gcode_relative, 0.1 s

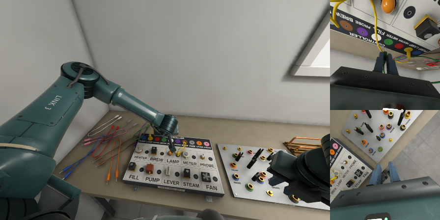R 350 -228 187, 24 -10 -97, -40 -92 -1, 22. L 508 175 95, 52 25 -81, -42 91 0, 11. Base. Head 20 34. Camera 113 30 536, 78 28 -56, 34 -94 0

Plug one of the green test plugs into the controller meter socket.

T2 G91 G1 X0.1 Y-0.1 Z-0.4 A0.0 B0.0 C0.0 S0.0
